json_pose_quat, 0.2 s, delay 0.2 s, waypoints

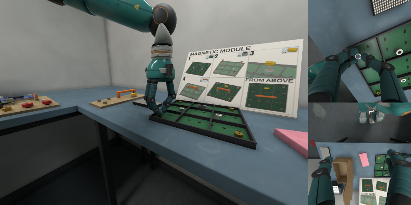R 290 -150 1085, 0 0 -100, 0 100 0, 126, tips 0 -75 146, 12 74 147, -12 74 147. L 444 199 833, 0 0 -100, 89 -45 0, 4, tips 0 11 144, 12 -11 146, -12 -10 146. Base. Head 33 16. Camera 172 50 941, 81 52 -27, 54 -84 0
{"right": {"position": [0.290, -0.150, 1.085], "rotation": [0.001, 0.000, 1.000, 0.000], "gripper": 0.126, "thumb": [0.000, -0.075, 0.146], "index": [0.012, 0.074, 0.147], "middle": [-0.012, 0.074, 0.147]}, "left": {"position": [0.444, 0.199, 0.833], "rotation": [0.001, 0.851, 0.525, 0.001], "gripper": 0.004, "thumb": [0.000, 0.011, 0.144], "index": [0.012, -0.011, 0.146], "middle": [-0.012, -0.010, 0.146]}, "base": [0.000, 0.000, 0.000], "head": [0.569, 0.273]}

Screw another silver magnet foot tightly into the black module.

{"left": {"position": [0.442, 0.197, 0.833], "rotation": [0.000, 0.994, 0.107, 0.004], "gripper": 0.000, "thumb": [0.000, 0.000, 0.139], "index": [0.012, -0.002, 0.142], "middle": [-0.012, -0.003, 0.143]}, "head": [0.566, 0.272]}
